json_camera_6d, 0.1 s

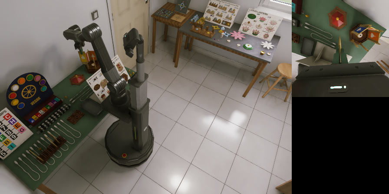R -579 -402 1749, -1 63 78, 4 -78 63, 3. Base. Camera 1469, 1 -62 -78
{"arm": {"position": [-0.579, -0.402, 1.749], "rotation": [-0.999, -0.040, 0.017, 0.042, -0.776, 0.629], "gripper": 0.003}, "base": [0.000, 0.000, 0.000]}

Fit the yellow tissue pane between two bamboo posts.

{"arm": {"position": [-0.566, -0.447, 1.784], "rotation": [-1.000, -0.012, -0.004, 0.007, -0.782, 0.624], "gripper": 0.000}, "base": [0.000, 0.000, 0.000]}
